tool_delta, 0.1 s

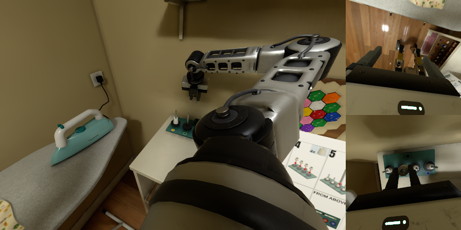R 110 305 577, 13 91 40, 95 -1 -31, 27. L -334 225 -100, 0 100 0, 41 0 91, 110. Base. Head -66 35. Camera 535, 0 58 81, 100 0 0

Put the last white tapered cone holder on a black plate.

R500501500501500500473 L500501500500500500500 B510500518 E500500
